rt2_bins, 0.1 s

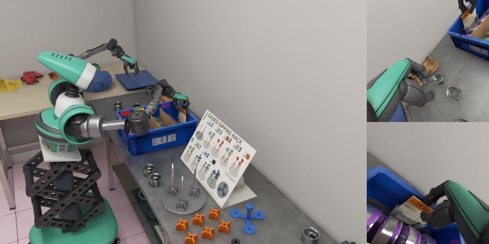R 680 -122 150, 15 -5 -99, 99 0 15, 11, tips 15 32 124, 23 57 124, 6 58 123, -10 41 60, -22 40 55. L 500 252 264, 1 0 -100, -94 33 -1, 18, tips 15 -30 124, 24 -63 125, 6 -63 126, -10 -40 66, -22 -39 59. Base. Camera -106 -1726 1059, 39 78 -49, 90 -44 1

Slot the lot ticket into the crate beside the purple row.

0 128 128 131 128 128 128 207 128 128 128 129 130 128 128 128 128 127 129 131 128 128 129 128 128 128 128 128 128 208 128 128 128 128 128 128 128 128 128 128 128 128 128 128 128 128 128 128
